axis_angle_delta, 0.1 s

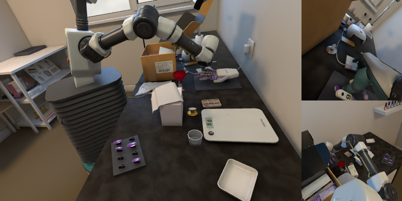R 620 -389 774, 5 7 -100, 61 79 9, 62, tips 15 -5 124, 15 100 126, 6 44 74, -10 40 66, -21 39 60. Base. Camera -5 -1057 1195, 31 78 -55, 87 -46 -16

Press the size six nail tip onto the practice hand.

position: -0.6 0.5 0.0; rotation: 0.52 0.18 -0.83 0.1; gripper: 6.2; thumb: -0.1 -0.1 0.0; index: 0.0 0.0 0.0; middle: 0.0 0.0 0.0; ring: 0.0 0.0 0.1; little: 0.0 0.0 0.0
base: 0.0 0.0 0.0
